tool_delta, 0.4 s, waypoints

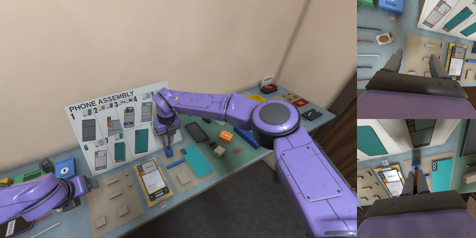R -44 550 478, 0 100 0, 88 0 47, 11. L -309 541 261, -8 87 48, 89 -15 43, 70. Base. Camera 1450, 0 66 75, 100 0 0

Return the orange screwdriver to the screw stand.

R500501524500500500489 L500500500500500500500 B500500500
